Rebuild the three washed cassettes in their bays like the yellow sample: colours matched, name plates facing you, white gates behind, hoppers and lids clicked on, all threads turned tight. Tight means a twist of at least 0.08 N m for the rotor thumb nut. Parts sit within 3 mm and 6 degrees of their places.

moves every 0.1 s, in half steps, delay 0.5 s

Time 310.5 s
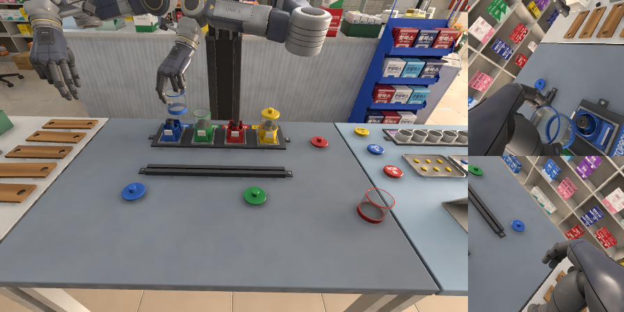C540 R393561392500600500533500406066t515506624i524587625m506587625r490540566l478539560e365530489 L452574406501600500551499586051t515486624i524421625m506420625r489457556l478458551e540528402

L502498502
hold
hold
hold
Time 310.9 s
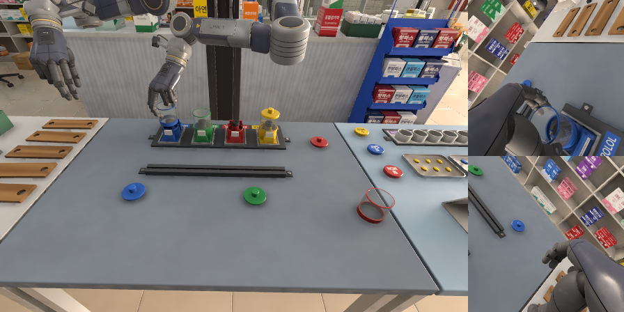C540 R393561392500600500533500406066t515506624i524587625m506587625r490540566l478539560e365530488 L447585407500600500551500586051t515486624i524421625m506420625r489457556l478458551e535533403

L504498502
L506498502
hold
hold
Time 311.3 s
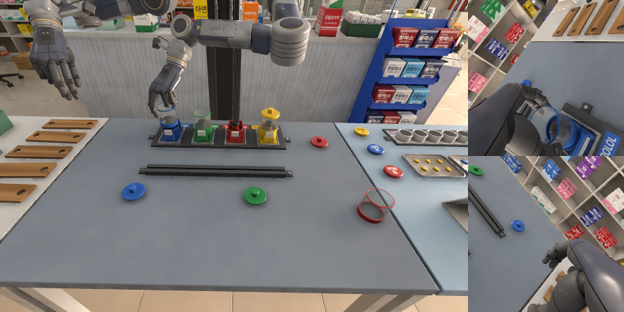C540 R393561392500600500533500406066t515506624i524587625m506587625r490540566l478539560e365530489 L447585407500600500551500586051t515486624i524421625m506420625r489457556l478458551e535533403

hold
L502502500
L502506500
L502510502t503478496
L502512502
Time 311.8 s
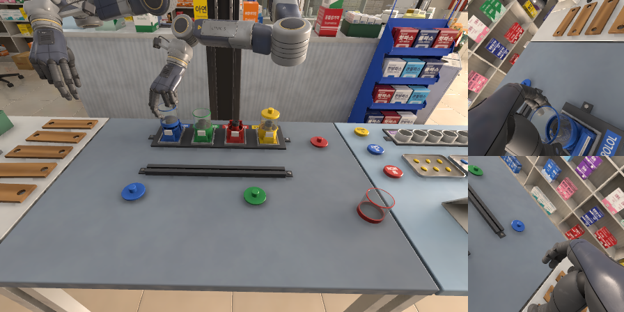C540 R393561392500600500533500406066t515506624i524587625m506587625r490540566l478539560e365530488 L448585407500600500551500586051t515486624i524421625m506420625r489457556l478458551e536533403

L502512502
L502512502
L502508502
L502506502
hold
